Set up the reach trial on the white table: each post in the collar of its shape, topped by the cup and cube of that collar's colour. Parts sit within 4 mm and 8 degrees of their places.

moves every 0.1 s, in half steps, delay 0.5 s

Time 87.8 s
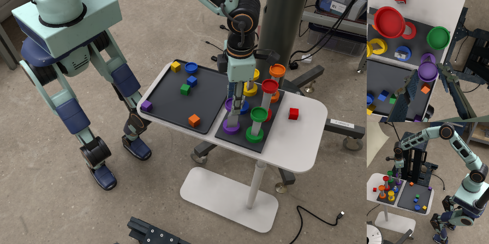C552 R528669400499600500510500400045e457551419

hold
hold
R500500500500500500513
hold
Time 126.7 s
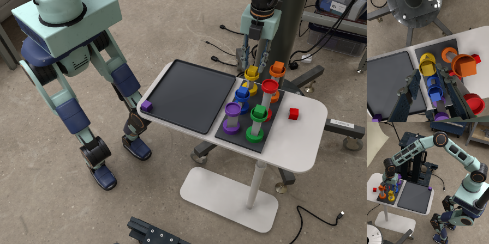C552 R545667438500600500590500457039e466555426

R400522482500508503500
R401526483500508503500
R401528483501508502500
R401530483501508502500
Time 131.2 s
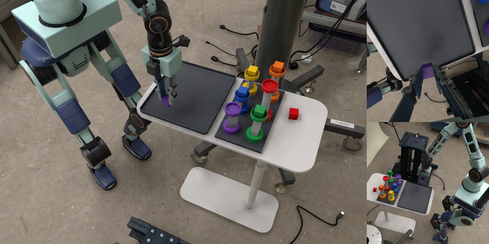C552 R481678416499600500583501444025e433535414

R593466468500492497500
R585476471500494497500
R572486474499496498500
R550500482
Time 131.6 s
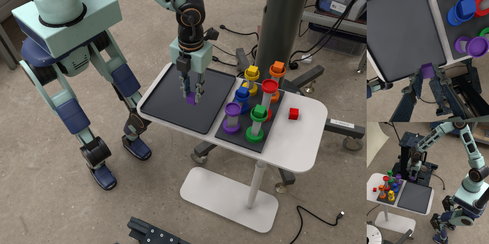C552 R503668408499600500588501452025e438542410

R525510493
R510508497
hold
hold
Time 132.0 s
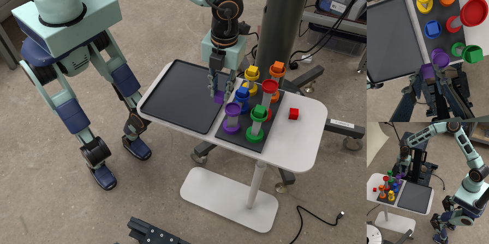C552 R520662402499600501590501456025e445549408

hold
R500506500
R502514499
R502520499
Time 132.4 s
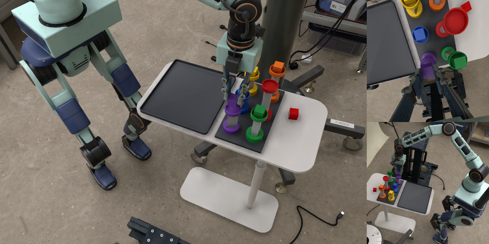C552 R528662400500600500590501457025e450554409

R500522500
R500520500
R500520500
R500514500
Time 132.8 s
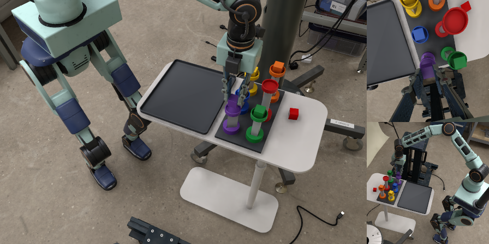C552 R528664399500600500590500457025e450554408

R500508500
hold
R500502500
hold
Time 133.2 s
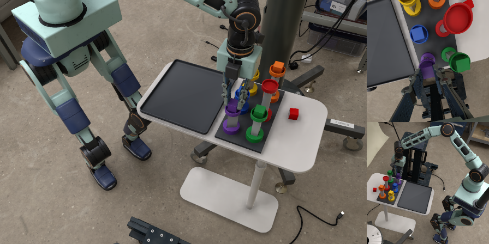C552 R528668399500600500590501457025e451556408

hold
R500500500500500500513
hold
hold
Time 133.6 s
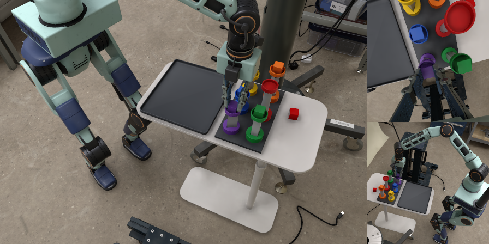C552 R528669399500600500590500457025e452557408

hold
R500498500
R500486500
R503470503500498500500
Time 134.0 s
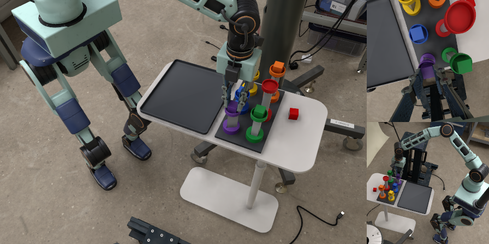C552 R528669399500600500590500457028e452557408

R513446510500496500500
R529432520500494500503
R553440537500488500500
R575460550500482500500
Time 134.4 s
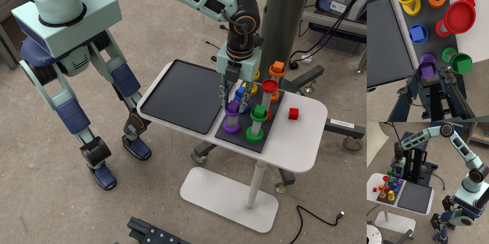C552 R528668399500600500590500457039e451557408

R585482560501478502500
R585494560500478500500
R577500553499484498500
R565502545499488498500
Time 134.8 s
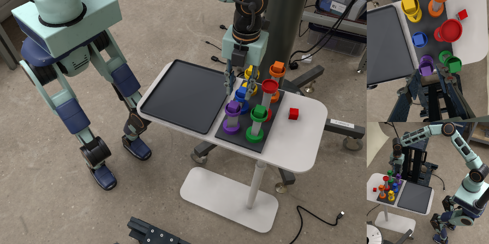C552 R534656403500600500592500462042e453553412

R545502530
R531500519
R514498507
hold
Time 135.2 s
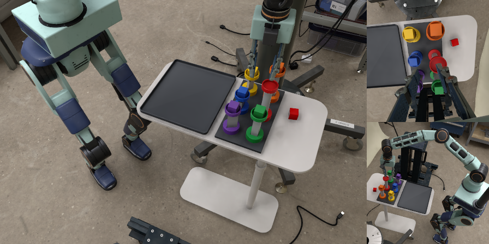C552 R552653416499600500597501476042e467563421

hold
R500500500
hold
B509503500
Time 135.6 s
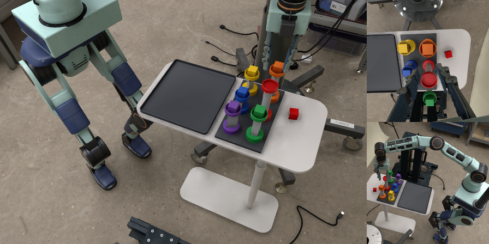C552 R559653420499600500598501479042e473568427

B523509500
B537514501
B542516501
B539514500
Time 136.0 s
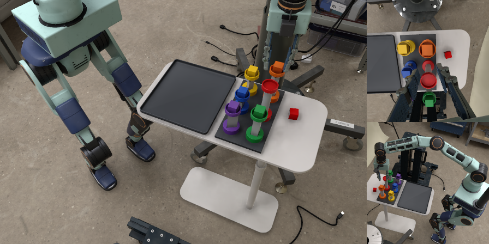C552 R559653420500600500598500478042e473568427

B527510500
hold
hold
hold
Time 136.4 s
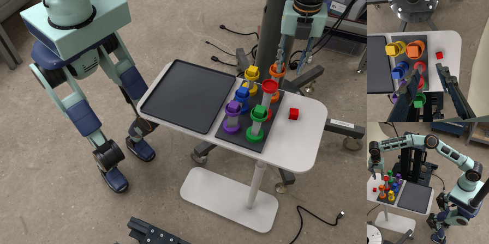C552 R572653415500600500598500479042e486568421

hold
hold
hold
R500508500
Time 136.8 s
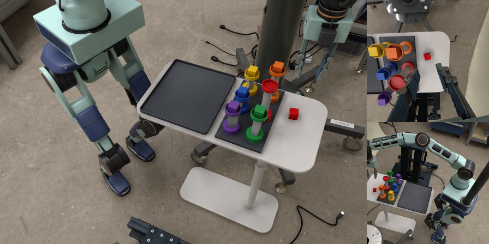C552 R579653412500600500598500479042e493568418

R500522500
R498548501
R498574501
R500596500
R500602500
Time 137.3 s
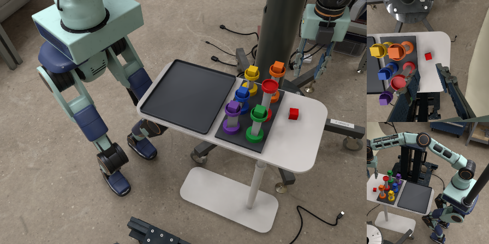C552 R579653412500600500598500479042e493568418

R498596501502500499500
R500580500
R500558500
R501534502
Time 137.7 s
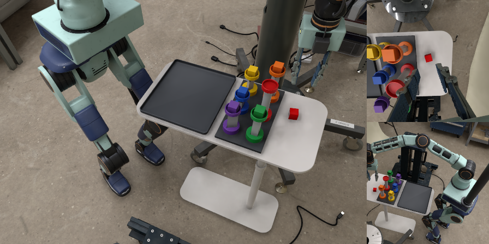C552 R579666412500600500598500479042e495574417

R500514500
hold
hold
hold
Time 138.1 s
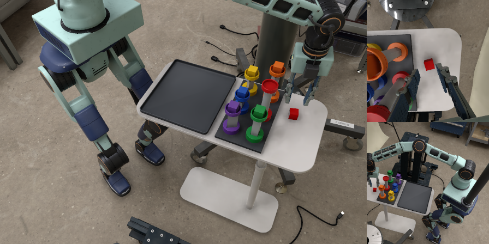C552 R578685412500600501598501479042e497584417

R502506499
R503512497500498500500
R502520496
R502522496
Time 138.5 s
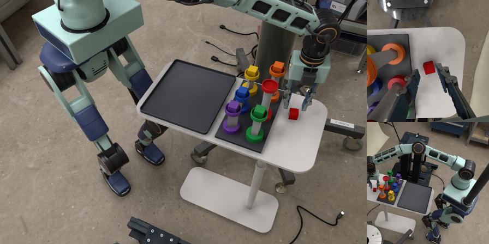C552 R578688413500600501598500479042e497585417

R502522499
R502518499
R502512499
R500506500500500500460
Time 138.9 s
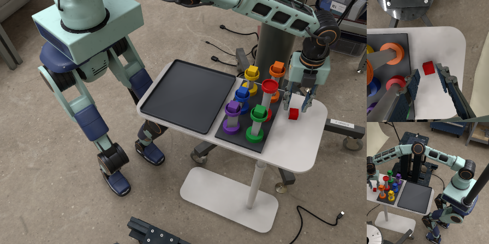C552 R579691412500600501598500480042e498587417

R500504500500500500460
R500504500500500500460
R500502500500500500464
hold
